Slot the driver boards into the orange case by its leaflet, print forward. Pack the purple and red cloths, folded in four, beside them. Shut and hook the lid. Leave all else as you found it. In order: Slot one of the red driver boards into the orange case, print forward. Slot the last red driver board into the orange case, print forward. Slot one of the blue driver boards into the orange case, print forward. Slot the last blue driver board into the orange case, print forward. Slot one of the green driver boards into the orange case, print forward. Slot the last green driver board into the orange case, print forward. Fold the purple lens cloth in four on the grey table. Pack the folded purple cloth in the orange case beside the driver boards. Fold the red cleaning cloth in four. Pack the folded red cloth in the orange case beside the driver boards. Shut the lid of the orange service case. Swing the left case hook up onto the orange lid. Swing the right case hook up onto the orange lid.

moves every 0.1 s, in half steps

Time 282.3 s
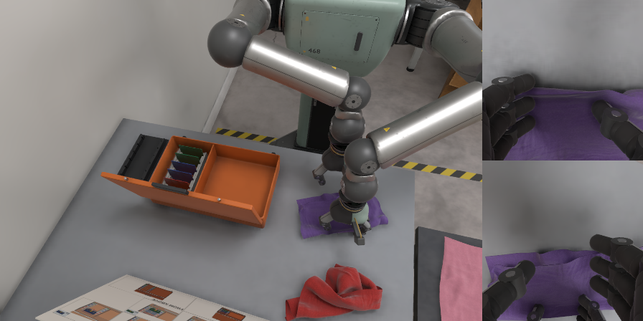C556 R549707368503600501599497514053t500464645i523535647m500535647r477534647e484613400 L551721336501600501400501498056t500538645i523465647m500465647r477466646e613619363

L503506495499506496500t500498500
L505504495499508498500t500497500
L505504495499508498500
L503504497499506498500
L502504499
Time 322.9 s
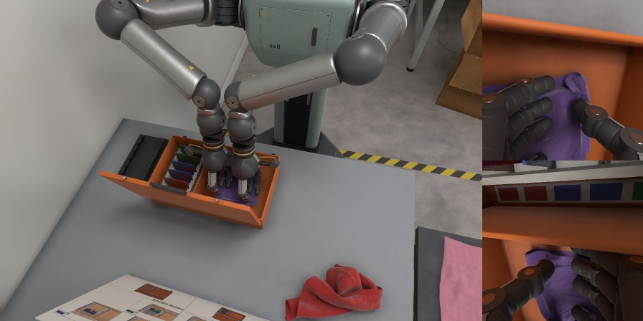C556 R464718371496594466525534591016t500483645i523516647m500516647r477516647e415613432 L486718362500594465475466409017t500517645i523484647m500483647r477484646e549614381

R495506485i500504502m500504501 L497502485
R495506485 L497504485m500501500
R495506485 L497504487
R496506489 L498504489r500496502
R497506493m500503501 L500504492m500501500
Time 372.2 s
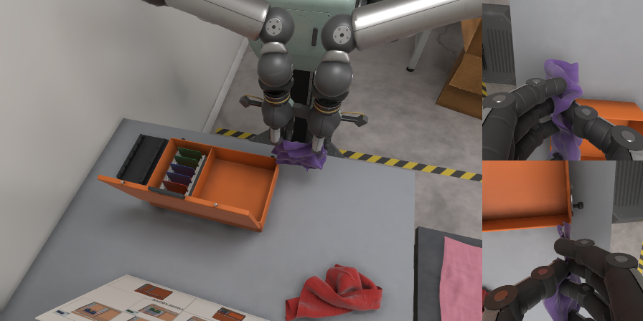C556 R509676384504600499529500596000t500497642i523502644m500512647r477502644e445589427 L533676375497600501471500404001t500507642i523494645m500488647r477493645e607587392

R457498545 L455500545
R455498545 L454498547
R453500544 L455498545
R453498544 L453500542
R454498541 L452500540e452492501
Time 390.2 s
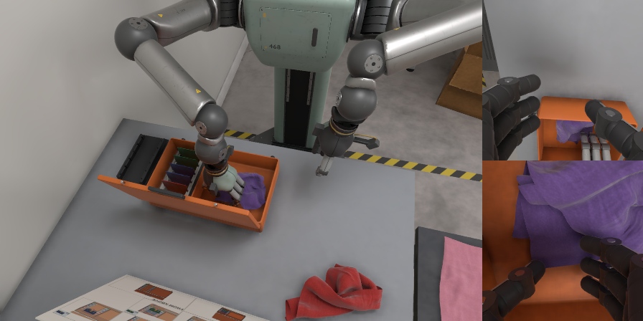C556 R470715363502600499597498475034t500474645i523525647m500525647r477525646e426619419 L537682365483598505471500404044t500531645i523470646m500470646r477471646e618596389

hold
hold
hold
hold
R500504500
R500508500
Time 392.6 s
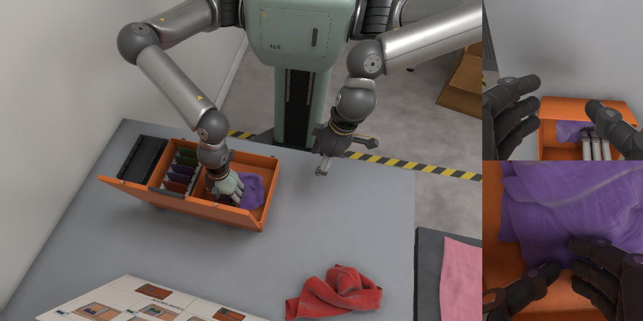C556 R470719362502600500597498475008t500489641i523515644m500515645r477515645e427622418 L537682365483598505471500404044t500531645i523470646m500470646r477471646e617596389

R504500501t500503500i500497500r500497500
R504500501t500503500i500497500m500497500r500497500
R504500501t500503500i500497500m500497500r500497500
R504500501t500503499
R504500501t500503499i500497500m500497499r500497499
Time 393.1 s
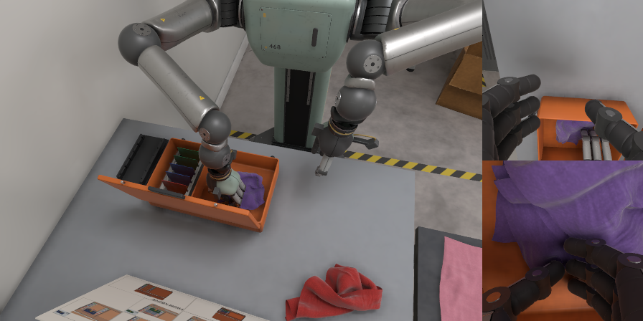C556 R472719361502600500597498475000t500493640i523510644m500510645r477511645e428622417 L537682365483598505471500404044t500531645i523470646m500470646r477471646e617596389

R504500501t500503499r500497499e509494496
R506500501t500503500e509494496
Rm500498500r500498500e505504495
R504500501i500499501m500497500
R504500499t500503500r500498501 L500498502
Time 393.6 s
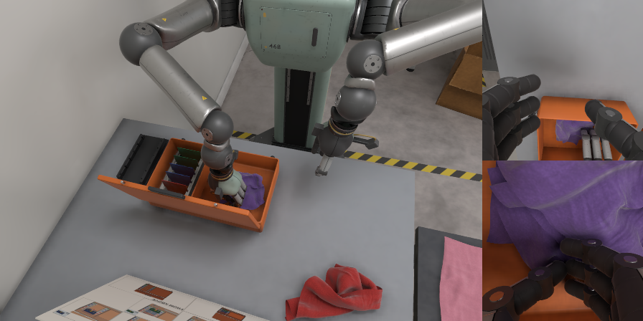C556 R473719361502600500597498475000t500495641i523507644m500509645r477508644e429621417 L537682365483598505471500404044t500531645i523470646m500470646r477471646e618596389

Rt500503499i500499500m500496499r500498500
R504500501t500504499i500499500m500496499r500498500
Rm500495499r500498500
hold
R501500502t500504499i500499501r500498500
Rt500505498
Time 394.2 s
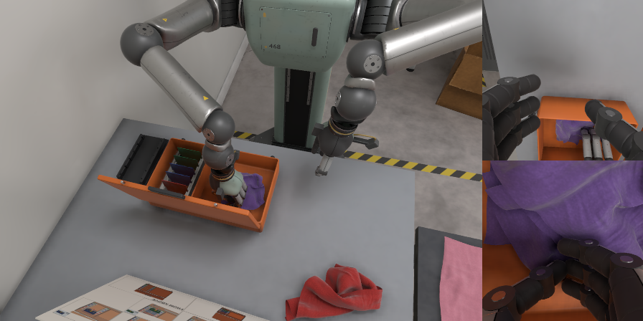C556 R474719361502600499597498475000t500496642i523505644m500509646r477504644e430622416 L537682365483598505471500404044t500531645i523470646m500470646r477471646e618596389

Ri500499500m500495498
Rt500505498i500499500m500494498r500499499
hold
Rt500505498r500499500
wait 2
R500494502i500499500
R500486502m500493498
R500476502t500505498r500499500
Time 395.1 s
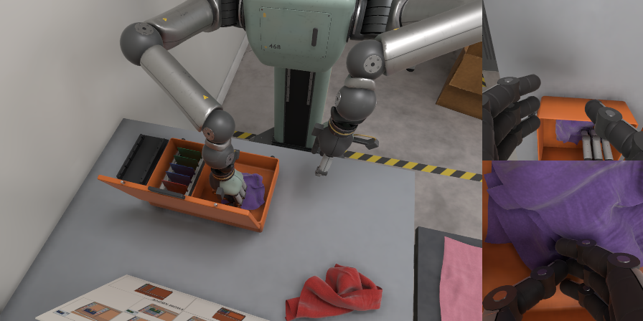C556 R474718361502600499597498475000t500497642i523503644m500509646r477503644e430621417 L537682365483598505471500404044t500531645i523470646m500470646r477471646e618596389

R500468502t500505498
R501464504500496500500t500506498i500499500
R503464505500492500500
R504466507500490502500m500492497r500499500
R506466510501488502500t500506497i500499500m500491497
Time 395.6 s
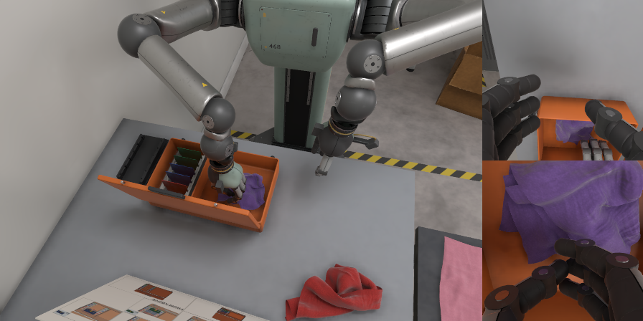C556 R474709362501600499598499480000t500497642i523502644m500510647r477502644e430616418 L537682365483598505471500404044t500531645i523470646m500470646r477471646e618596389

R507466512501488502500e513470505
R507468512500490502500t500501500i500502501m500494498r500502501e515464508
R506476510500494500500t500497502i500504502m500495499r500504502e511474507
Rt500497501m500496499
Rr500502501
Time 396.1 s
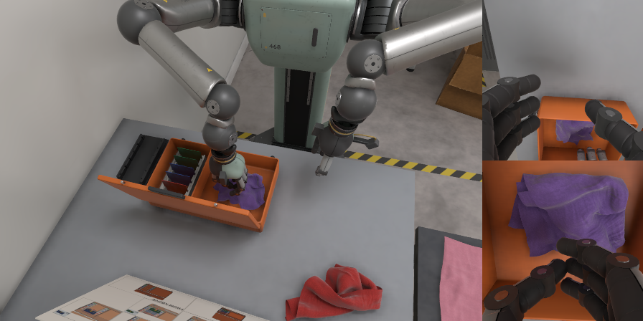C556 R476703364500600500599500487000t500495644i523504646m500509647r477504646e432609420 L537682365483598505471500404044t500531645i523470646m500470646r477471646e618596389

hold
Rt500496501i500504501m500501500r500504501
R497500503t500485502i500515501m500510500r500516501
R495504503t500477502i500522501m500515500r500520501
R492508500499498498500t500477501i500518500m500521500r500523500
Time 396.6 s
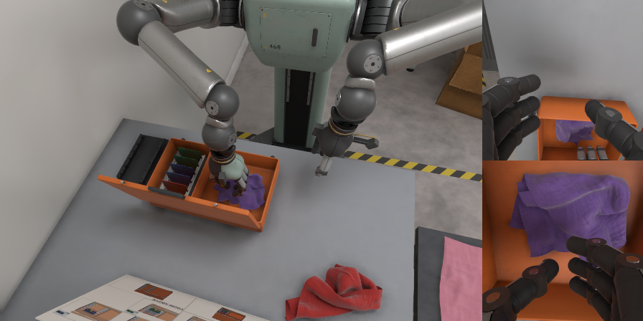C556 R475703364500600500599500487015t500483645i523517647m500516647r477516647e431610420 L537682365483598505471500404044t500531645i523470646m500470646r477471646e618596389

R490510500499498496500t500482500i500517500r500517500
R490512500m500511499
R492514500499500496500i500506500
R494514501
R496514501
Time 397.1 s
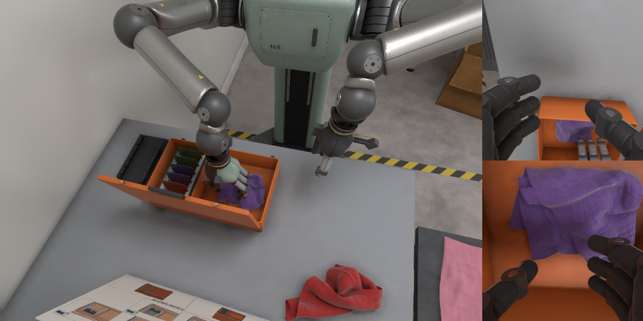C556 R473707363504600500599496488049t500466645i523532647m500532646r477533647e428612421 L537682365483598505471500404044t500531645i523470646m500470646r477471646e618596389

R498514501
R498516501
R498518501
R500518502
R500516502
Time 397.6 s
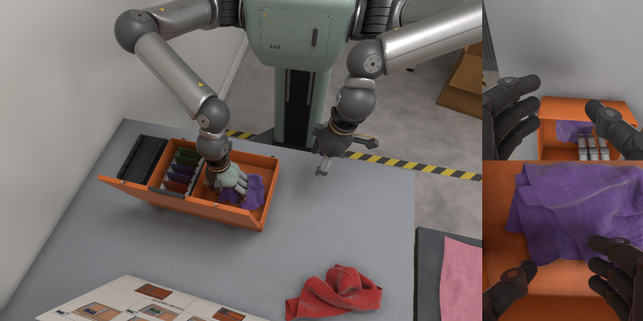C556 R473712363504600500599496488050t500465645i523533647m500533646r477533647e428615420 L537682365483598505471500404044t500531645i523470646m500470646r477471646e618596389

R500516500
R500516502
R500516502
R500516502
R500514502
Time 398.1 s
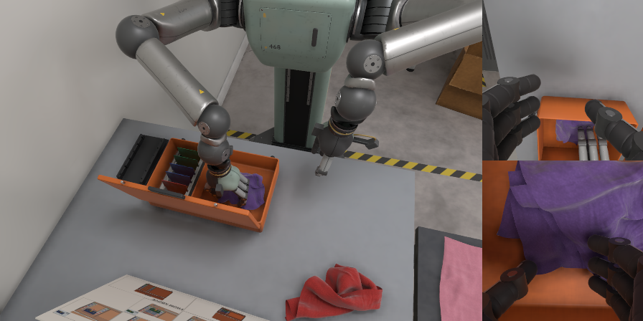C556 R473717363504600500599496488050t500465645i523533647m500533646r477533647e428618419 L537682365483598505471500404044t500531645i523470646m500470646r477471646e618596389

R500512502
R500508502
R501504502
R501504502
hold
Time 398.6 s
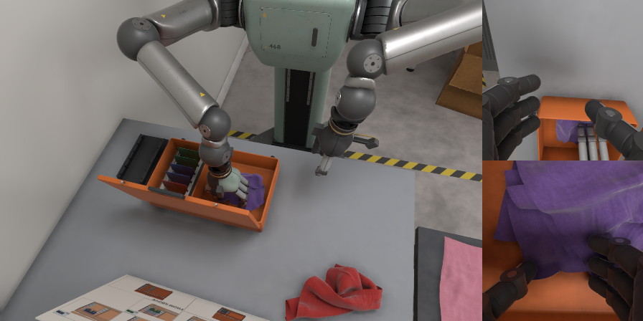C556 R473718363504600499599496488050t500465645i523533647m500533646r477533647e428619418 L537682365483598505471500404044t500531645i523470646m500470646r477471646e618596389

R500504502500498498500i500501500
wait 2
Rt500501500i500499500r500499500
Rt500502500m500499500
Rt500507499i500496499m500497500r500496499
Rt500512498i500494499m500494499r500494499
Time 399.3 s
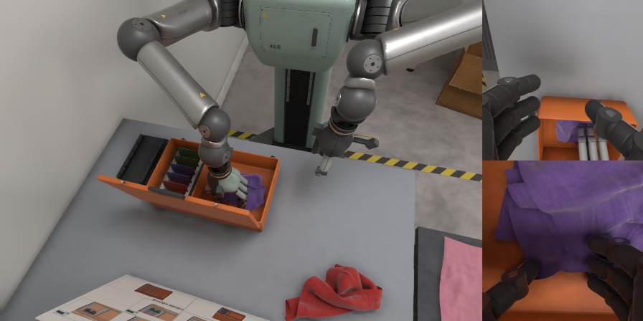C556 R473719362504600500599496489045t500468644i523531646m500531646r477531646e428619418 L537682365483598505471500404044t500531645i523470646m500470646r477471646e617596389

Rt500513497i500493499m500493499r500493499
R499502504t500511498i500493499m500494499r500493499
Rm500495500
R497500503t500503500i500496500r500496500
R495500503t500500501
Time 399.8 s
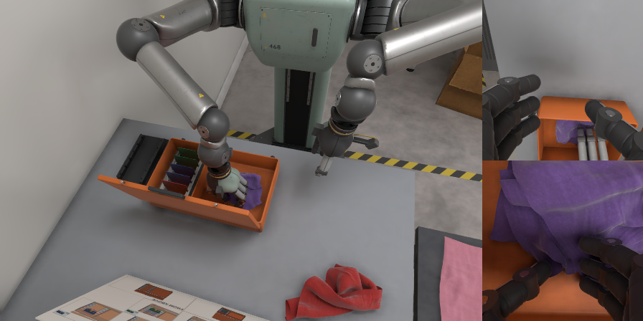C556 R472719363505600500599495489026t500480642i523524645m500524646r477523646e428620418 L537682365483598505471500404044t500531645i523470646m500470646r477471646e618596389

R495500503i500498501
R495500503t500499501m500499500
Rt500503500i500496500m500497500r500497500
R495500503
Rt500508498i500494499m500495499r500495499
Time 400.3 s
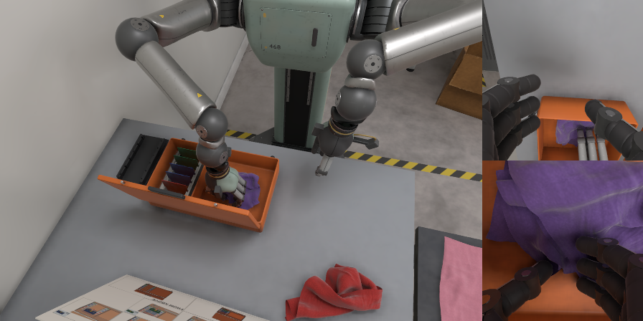C556 R471719363505600500599495489022t500482643i523521646m500521645r477520646e427619419 L537682365483598505471500404044t500531645i523470646m500470646r477471646e618596389

R496500501t500508498i500494499m500494499r500495499
R496500501t500507498i500494499r500495499
R495500503t500506499i500495500m500495500r500496500
R495500503t500505499i500496500m500496500r500496500
Ri500496500m500496500r500496500
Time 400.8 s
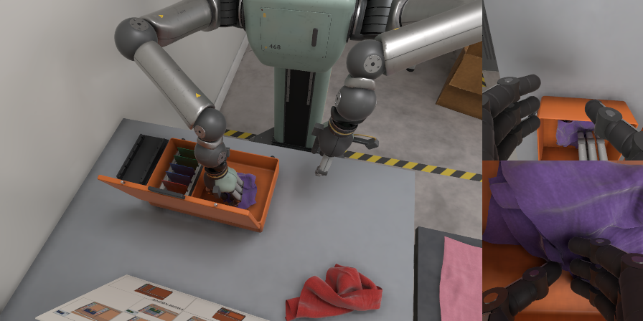C556 R470719363505600500599495489006t500490641i523514645m500514645r477514645e426620419 L537682365483598505471500404044t500531645i523470646m500470646r477471646e618596389

R497500503t500504499i500496499m500496499r500496499
R495500503i500496499r500497499
Rt500503500i500496500m500497500r500497500
R498500501
R498500501t500503500i500497500m500497500r500498500
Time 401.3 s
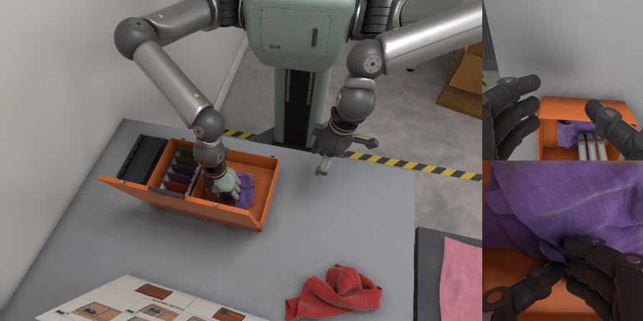C556 R470719363505600500599495489001t500493641i523511645m500511645r477509645e426620420 L537682365483598505471500404044t500531645i523470646m500470646r477471646e618596389

R495500503t500504499i500496499m500496499r500498499
R495500503r500497499
R495500503m500496499
Rt500504499i500497500m500495499r500498500
R497500503
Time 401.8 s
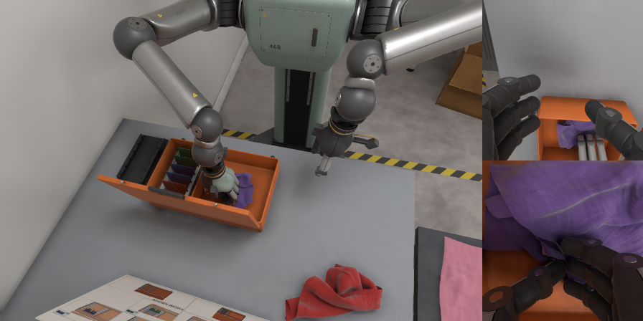C556 R469719363505600500599495489000t500494642i523508644m500511645r477506644e425620420 L537682365483598505471500404044t500531645i523470646m500470646r477471646e618596389

hold
R498500501t500505498i500498499m500494498r500499500
Ri500498499
Rr500499500
Rt500505498i500498500r500499500
hold
hold
Rm500493498r500499500
hold
Rt500506497i500498499
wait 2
R500494502
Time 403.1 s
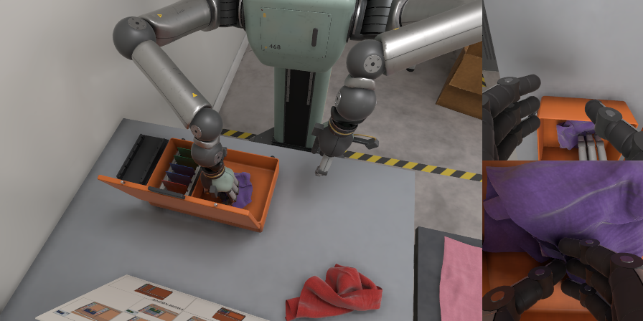C556 R468719363505600500599495489000t500494642i523506644m500511646r477504644e425619420 L537682365483598505471500404044t500531645i523470646m500470646r477471646e618596389

R500486502e506486501
R500472502t500506498
R501462502500498502500
R503458505500494502500
R505460505500490502500i500498500m500492498r500499500
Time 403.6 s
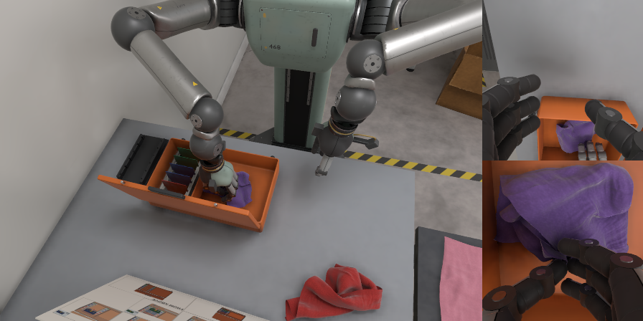C556 R469711363504600499600496492000t500495642i523505644m500512646r477504644e426614422 L537682365483598505471500404044t500531645i523470646m500470646r477471646e618596389

R508460508501490504500
R514460509501490504500t500506497
R518460512499490504500m500491497r500499500
R517464514500490502500i500498500
R513472513501492502500
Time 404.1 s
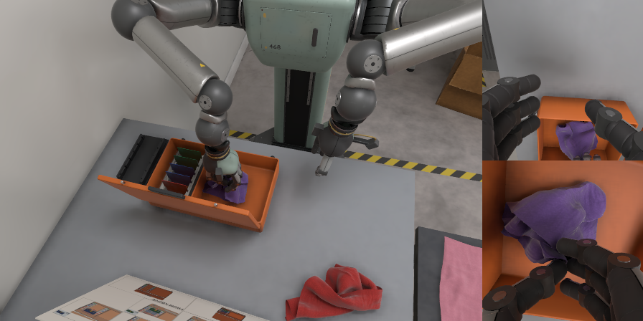C556 R472701366501600500600499501000t500495642i523504645m500511647r477503644e428608423 L537682365483598505471500404044t500531645i523470646m500470646r477471646e618596389

R510480509t500507497r500499500
R507490506500498500500
Ri500499499
Rm500490497r500499500
hold
R500498502i500499500
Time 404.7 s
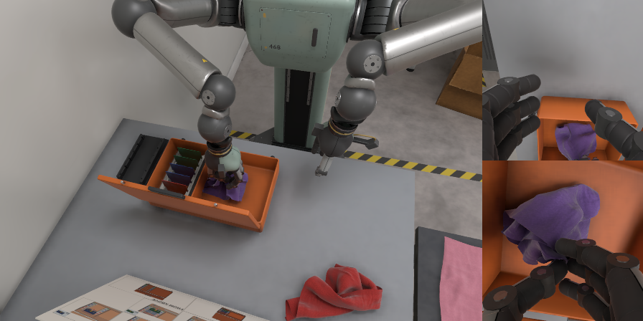C556 R473699367500600500600500503000t500496642i523503644m500512647r477502644e429606423 L537682365483598505471500404044t500531645i523470646m500470646r477471646e618596389

Rt500507497
hold
Lt500502500i500498500m500498500r500497500
R499494504500498500500i500498499m500489496r500499500 Lt500503500i500497500m500497500r500496500
R501486506498496500500 L501500502500500502500t500503500
R502476509499492498500t500507496 L504500501501500504500
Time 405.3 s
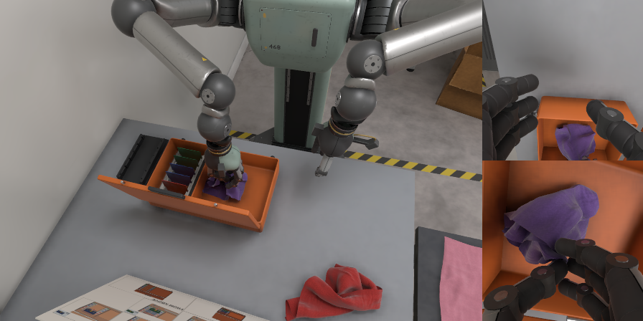C556 R473698367500600500600500504000t500496643i523502644m500512648r477501644e429606424 L537682365483598505471500404048t500533645i523468646m500468646r477468646e618596389

R504468511497486495500 L504502501503500507500
R504458511497482495500 L506502501503500507500
R505448514497478495500e494470525 L506504501502500509500
R509440516496476493500t500507497 L506504499502500511500
R509436516496474493500 L511504498504500511500
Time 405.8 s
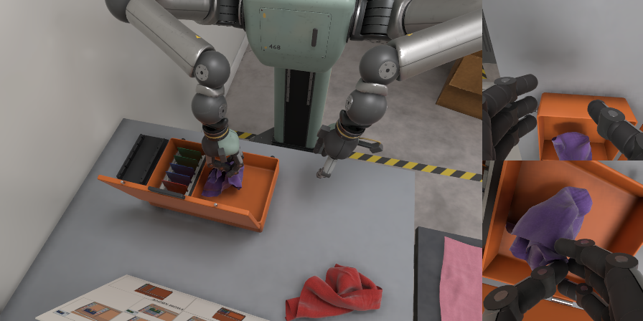C556 R475686370506600497598495521000t500496642i523502644m500512648r477501644e426599431 L538684365476597507471499404049t500534645i523468646m500467646r477467646e624600390

R510436517496472493500 L508504500504500511500
R511440515496472493500 L508506500503500513500
R511440513496470493500 L509506498503500513500
R511442513496470493500 L509506498504500511500
R509444512494472492500 L508504500504500511500
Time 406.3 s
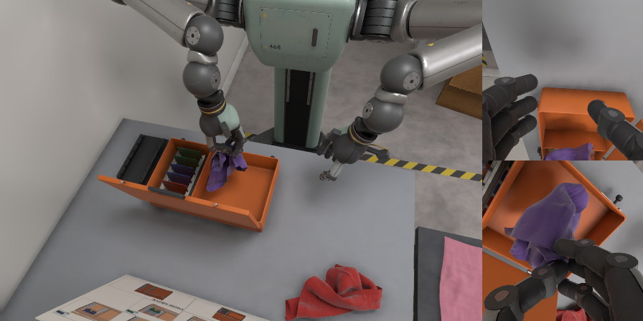C556 R478670374513599496588490547000t500496643i523502644m500512648r477501644e424593438 L540685364465593510471500404049t500534645i523468646m500467646r477467646e633607391

R510446511492474492500e498478526 L508504500503500513500
R512448511492474492500 L508506500503500513500
R514446509489474493500 L510506500504500511500
R515446508487474493500 L508504500504500511500
R517448508487474493500 L508504500503500513500
